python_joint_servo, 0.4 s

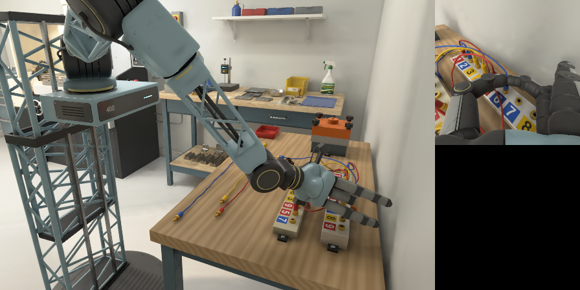R joints 44 72 39 104 118 32 -100, 868 12 959, 75 55 -36, 59 -80 0, 0, tips 0 -11 158, 30 107 171, 0 6 160, -30 101 174. Torso joints 651. Base. Camera 775 -762 1350, -32 88 -35, 94 34 0
arm.servo_j([0.769, 1.250, 0.684, 1.814, 2.054, 0.554, -1.750])
arm.gripper.move(0.000)
arm.move_thumb(0.000, -0.011, 0.158)
arm.move_index(0.030, 0.107, 0.171)
arm.move_middle(0.000, 0.006, 0.160)
arm.move_ring(-0.030, 0.101, 0.174)
torso.move(0.651)
base.move(0.000, 0.000, 0.000)

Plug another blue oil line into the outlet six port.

arm.servo_j([0.763, 1.275, 0.670, 1.797, 2.048, 0.558, -1.754])
arm.move_thumb(0.000, 0.007, 0.146)
arm.move_index(0.030, 0.108, 0.170)
arm.move_middle(0.000, -0.021, 0.139)
arm.move_ring(-0.030, 0.095, 0.176)
torso.move(0.649)
